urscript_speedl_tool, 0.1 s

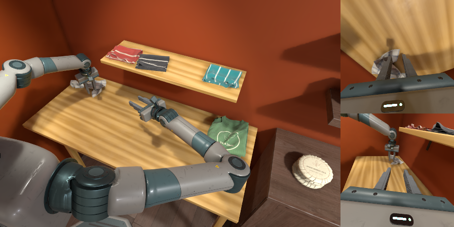R -165 749 768, -66 28 70, 72 0 69, 45. L -508 927 1049, -11 98 17, -75 3 -67, 35. Base. Camera 983, 1 74 67, 100 -2 0

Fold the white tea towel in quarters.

speedl(in_tool([0.000, 0.000, 0.000, 0.00, 0.00, 0.00]), a=5) # right
rq_move(164) # right
speedl(in_tool([0.024, -0.004, 0.123, 0.00, 0.00, 0.00]), a=5) # left
rq_move(184) # left
set_base([0.000, 0.000, 0.00])
